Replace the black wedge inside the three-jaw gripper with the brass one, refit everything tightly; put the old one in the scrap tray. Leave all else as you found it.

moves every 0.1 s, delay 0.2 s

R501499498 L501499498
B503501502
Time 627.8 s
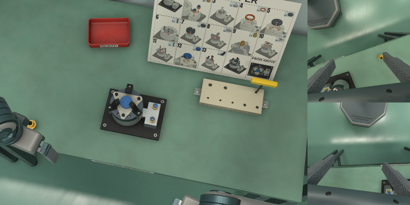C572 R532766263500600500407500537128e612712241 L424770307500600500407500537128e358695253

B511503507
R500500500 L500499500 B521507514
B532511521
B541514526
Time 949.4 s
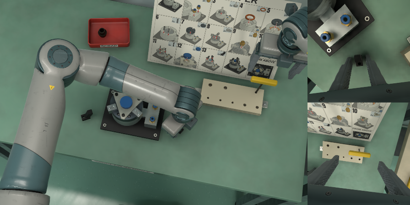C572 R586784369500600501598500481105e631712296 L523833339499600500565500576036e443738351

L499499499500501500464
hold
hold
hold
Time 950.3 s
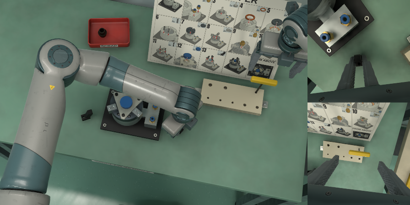C572 R586783369500600500598500481105e631712296 L523832338499600500566500575017e443738351

L496441500e491464500
L493434500e490457498
L487433501
L479435502
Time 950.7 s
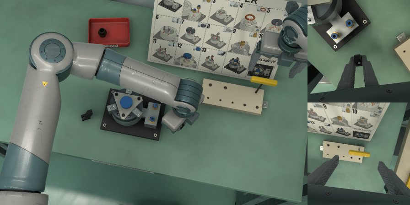C572 R586783369500600500598500481105e631712296 L522820339500600500566500575017e442730351

L468448504
L457464506
L447482508e447488497
L439493510500499500500
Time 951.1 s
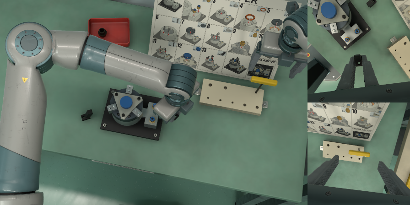C572 R586783369500600500598500481105e631712296 L517799340500600501566500575017e434716350

L441504510
L450514508
L467520505
L483522502
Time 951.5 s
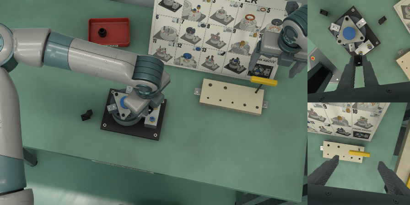C572 R586783369500600500598500481105e631712296 L498795343500600500565499576017e414713349

L494517500
L498510499
hold
hold
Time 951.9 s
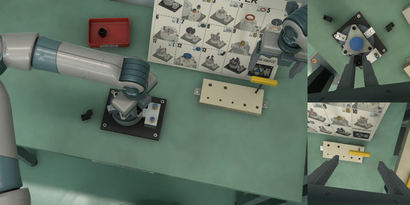C572 R586783369500600500598500481105e631712296 L490802344500600500565500576017e407718348

hold
L499504499
L499508498
L499511498
L499511498
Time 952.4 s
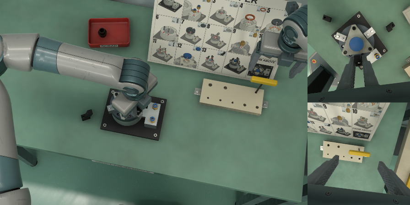C572 R586783369500600500598500481105e631712296 L490803344500600500565500576017e407719348

L499512499
L499511499
hold
hold
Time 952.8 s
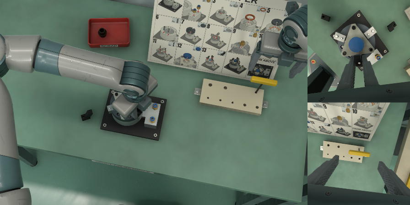C572 R586783369500600500598500481105e631712296 L490806344500600500565500576017e407721349

L498507499
L498503499
L498499499
L499496499
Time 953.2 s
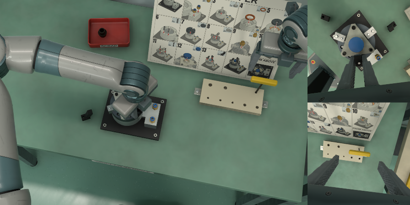C572 R586783369500600500598500481105e631712296 L490806344500600501565500576017e407721349

L499495499
hold
hold
hold
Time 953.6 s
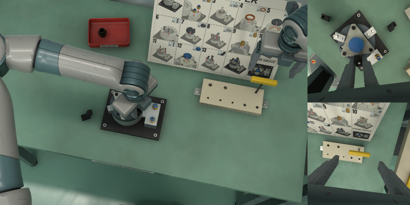C572 R586783369500600500598500481105e631712296 L490806344500600500565500576017e407721349

hold
L499499499
hold
hold
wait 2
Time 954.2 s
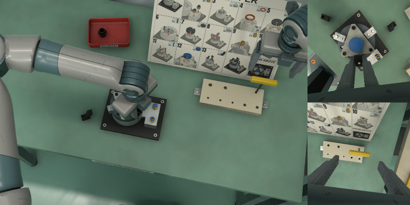C572 R586783369500600500598500481105e631712296 L490806344500600500565500576017e407721349

hold
hold
hold
L499499499500500500518
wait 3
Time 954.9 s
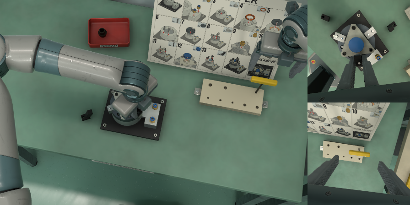C572 R586783369500600500598500481105e631712296 L490806344500600500565500576029e407721349

hold
L499493499
L499483499
L499471499
L499461498
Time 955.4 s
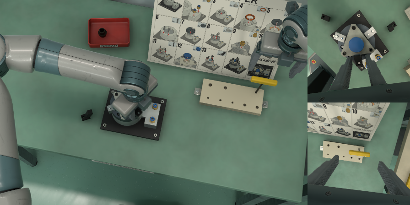C572 R586783369500600500598500481105e631712296 L490805344500600500565500576035e407721349

L492460499500495500500
L483464500500488500500
L469475502500478500500e470483488
L456486503500470500500e459490485
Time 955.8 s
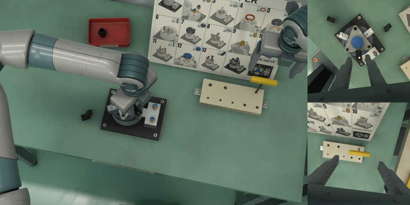C572 R586783369500600500598500481105e631712296 L489793344500600500563500577035e406715347

L448493504500464500500e452495482
L444498503500462500500e448498479
L444499504500461500500
L445499503500461500500
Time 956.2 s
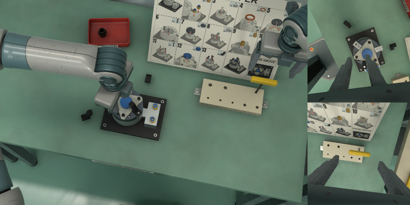C572 R586783369500600500598500481105e631712296 L475788345500600501533499594035e393710342

L449507503499464500500
L456517503500468500500
L465535502500476501500
L474550501500482501500e484528495
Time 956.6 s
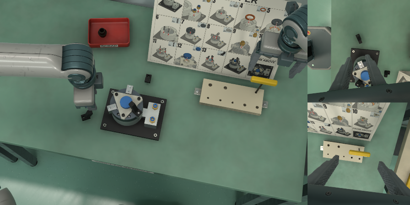C572 R586783369500600500598500481105e631712296 L457789347501600500489500599035e375710334

L484559501500489501500e492531501
L490562500500493500500e499533504
L495554500
L497543499
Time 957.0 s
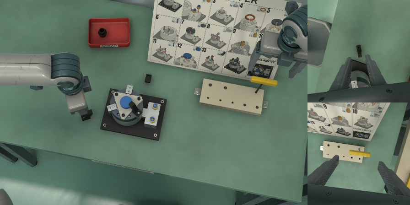C572 R586783369500600500598500481105e631712296 L449803347500600500470500595035e368719331

L499526499
L500513498
hold
L500500499
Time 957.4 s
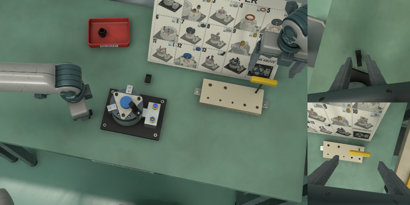C572 R586783369500600500598500481105e631712296 L448820348500600500467500595035e368728332

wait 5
L501499499
hold
hold
hold
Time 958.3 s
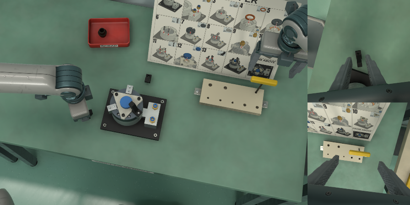C572 R586783369500600500598500481105e631712296 L448820348500600500467500595035e368729332

L500500500
L499505500
L499512499
L499522499
L500528499
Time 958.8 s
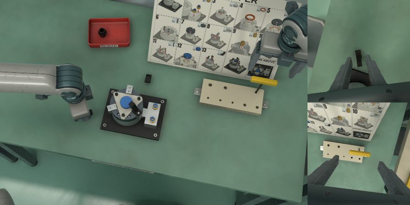C572 R586783369500600500598500481105e631712296 L448821348500600500467500595035e368729332

L500528499
L500523499
L500514499
hold
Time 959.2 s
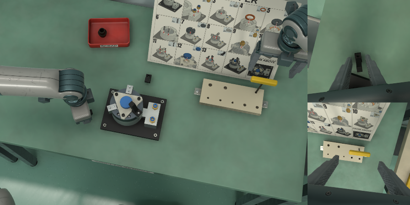C572 R586783369500600500598500481105e631712296 L448829348500600500467500595035e369734333

hold
hold
L499499499500500500464
hold
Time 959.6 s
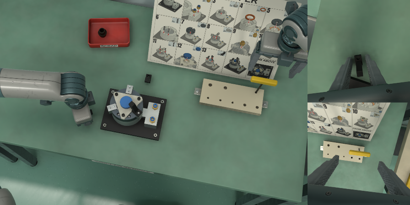C572 R586783369500600500598500481105e631712296 L448833348500600500467500595035e369736333

hold
hold
L500498499
L500491499
L500481499
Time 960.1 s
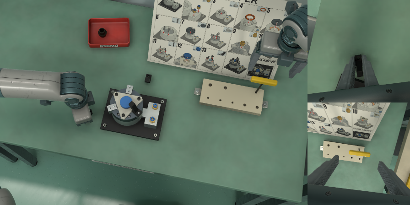C572 R586783369500600500598500481105e631712296 L448833348500600500467500595017e369736333

L501464499e497478498
L501449499e498469497
L503437499e500462497
L505431499e500461496
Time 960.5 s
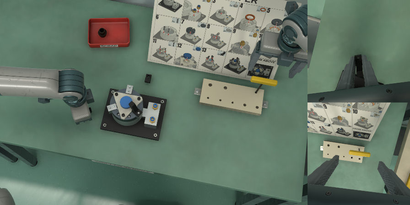C572 R586783369500600500598500481105e631712296 L448826348500600500467500595017e369733333

L510429499e505461498
L515432499e512462501
L524442498
L533455498
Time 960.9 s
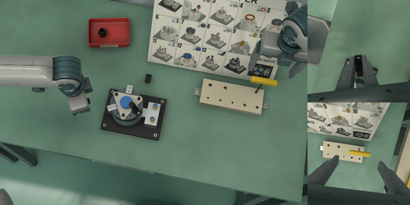C572 R586783369500600500598500481105e631712296 L450803348500600501467499595017e368720331

L543477499
L548497499
L541518499
L529531499e530515518
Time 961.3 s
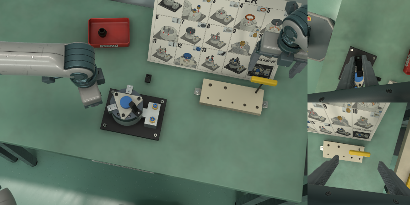C572 R586783369500600500598500481105e631712296 L459790348500600500467500595017e377710335

L514535499
L505529499
L500518498
L499508498
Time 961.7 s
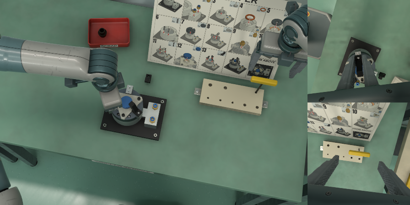C572 R586783369500600500598500481105e631712296 L471799348499600500467500595017e388714341

hold
hold
hold
hold
L499503499
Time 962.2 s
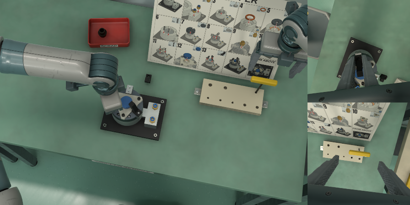C572 R586783369500600500598500481105e631712296 L471803348500600500467500595017e389717342

L499508500500499500500
L499511499
L499511499
L499510499
L499511499
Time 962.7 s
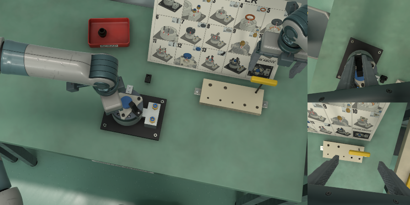C572 R586783369500600500598500481105e631712296 L471805348500600500467500594017e389718342

hold
hold
L499507499
L499503499
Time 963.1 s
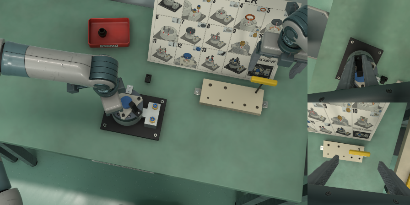C572 R586783369500600500598500481105e631712296 L471806348500600500467500594017e389719343

L499499499
L499496499
L499495499
hold
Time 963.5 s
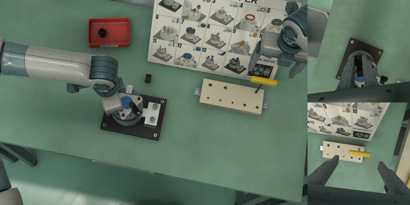C572 R586783369500600500598500481105e631712296 L471806348500600500467500594017e389719343

hold
L499499498
hold
hold
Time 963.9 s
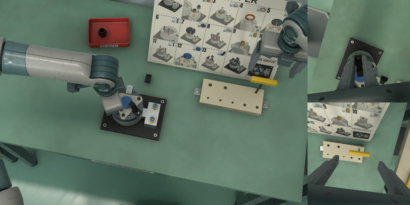C572 R586783369500600500598500481105e631712296 L471806348499600500467500594017e389719343

hold
hold
L499499499499500500518
hold
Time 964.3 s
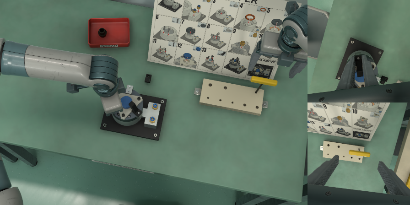C572 R586783369500600500598500481105e631712296 L471806348500600500467500594017e389719343

L499499499500500500500
hold
L500496499
L500487500
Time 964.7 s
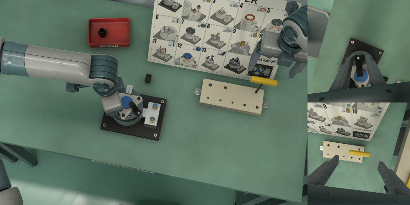C572 R586783369500600500598500481105e631712296 L471806347500600500467500594035e389719342

L500476500
L500465500
L501459502500498500500
L507462509500491500500
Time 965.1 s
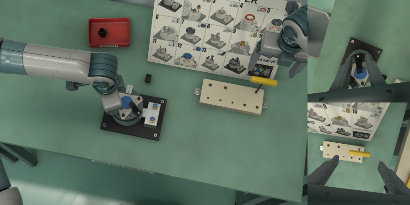C572 R586783369500600500598500481105e631712296 L471801348500600500467500594035e388717342

L515470518500483500500
L524483529500473500500e527487507
L531491537500466500500
L534496542501462500500
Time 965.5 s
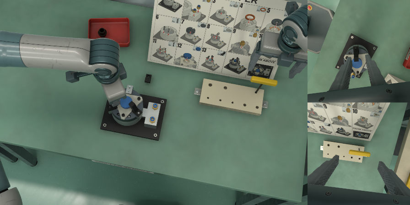C572 R586783369500600500598500481105e631712296 L474789352500600500456500590035e390710341

L534498543501461500500
L533499542501461500500
L532503541501462499500
L529514536501467499500e540510510
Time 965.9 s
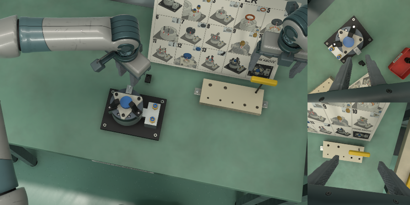C572 R586783369500600500598500481105e631712296 L485788366499600500422500563035e402708345

L524528531501472499500e535515509
L517544522501479500500e528525509
L511557516501485500500e521535509
L506563509e515540508
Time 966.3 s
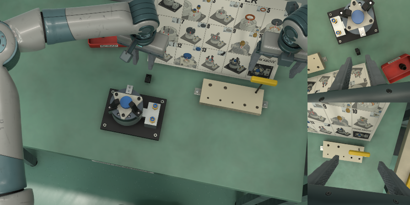C572 R586783369500600500598500481105e631712296 L495793378500600499404500529035e415710348

L503561504501496499500e510537506
L500549501e506531504
L499535500
L499519499
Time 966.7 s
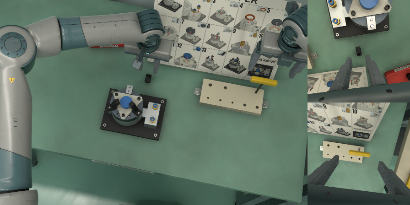C572 R586783369500600500598500481105e631712296 L498814381499600499402500519035e421721351

L499508499501500500500
hold
hold
hold
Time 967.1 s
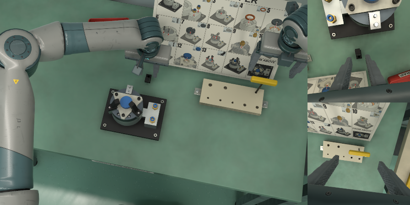C572 R586783369500600500598500481105e631712296 L498820382500600500402500519035e422727351

L499505499
L499512499
L499521498
L499527499
L499527499
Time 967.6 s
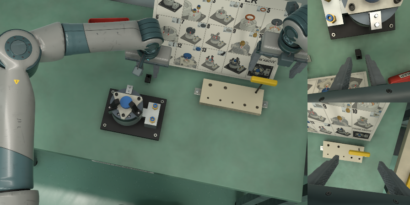C572 R586783369500600500598500481105e631712296 L498822381500600500402500519035e422728352

L499523499
L499514499
hold
hold
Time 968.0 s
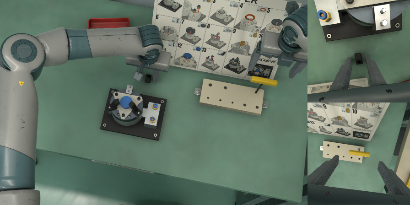C572 R586783369500600500598500481105e631712296 L498831381500600500402500519035e423734352

hold
hold
hold
L499499500500500500464
hold
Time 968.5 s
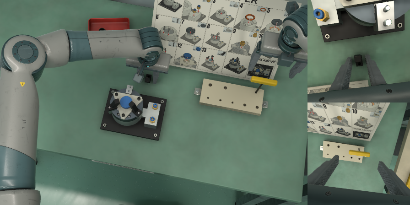C572 R586783369500600500598500481105e631712296 L498833381500600500402500519035e424735352

hold
hold
L499494499
L499486499
L499471499e497482499
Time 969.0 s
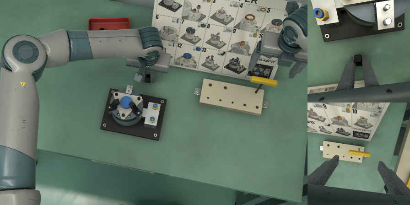C572 R586783369500600500598500481105e631712296 L498833382500600500402500519017e424735352

L499455498e497474499
L498442497e496465498
L497433495e492462496
L494430493e489460494
